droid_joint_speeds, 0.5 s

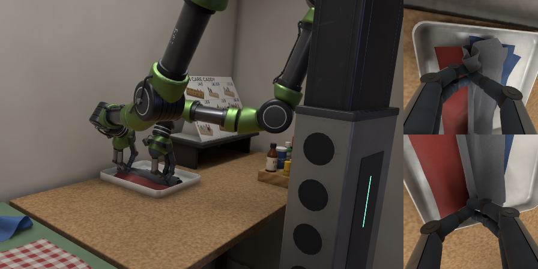R joints -28 10 85 25 -85 110, 474 6 851, 3 -23 -97, 13 -96 23, 0, tips 0 -3 141, 12 3 143, -12 6 145. L joints -7 26 56 55 -69 88, 648 41 849, 13 -23 -96, 13 -96 24, 0, tips 0 5 142, 12 -6 145, -12 -7 145. Torso joints 715. Base. Camera -419 752 1226, 69 -70 -19, -71 -71 6

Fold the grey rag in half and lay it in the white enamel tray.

[0.10, -0.04, 0.17, 0.09, -0.13, -0.04, 1.00, 0.000, 0.000, 0.000, 0.000, 0.000, 0.000, 0.000, 0.000, 0.000, -0.12, 0.01, 0.16, -0.24, -0.03, 0.27, 1.00, 0.000, 0.000, 0.000, 0.000, 0.000, 0.000, 0.000, 0.000, 0.000, 0.000, 0.000, 0.000, 0.000]
